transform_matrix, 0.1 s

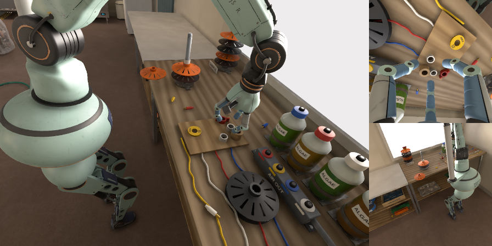R 403 -330 940, 4 15 -99, 26 95 16, 56, tips 0 -36 147, 31 18 147, -31 18 146. Base. Camera 6 -614 1324, 44 60 -67, 85 -51 10
matrix: -0.965 0.259 0.039 0.403 0.262 0.953 0.153 -0.330 0.002 0.158 -0.987 0.940; gripper: 0.056; thumb: 0.000 -0.036 0.147; index: 0.031 0.018 0.147; middle: -0.031 0.018 0.146
base: 0.000 0.000 0.000

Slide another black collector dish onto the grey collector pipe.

matrix: -0.965 0.261 0.017 0.390 0.262 0.962 0.073 -0.394 0.002 0.075 -0.997 0.930; index: 0.032 0.018 0.147; middle: -0.031 0.019 0.146
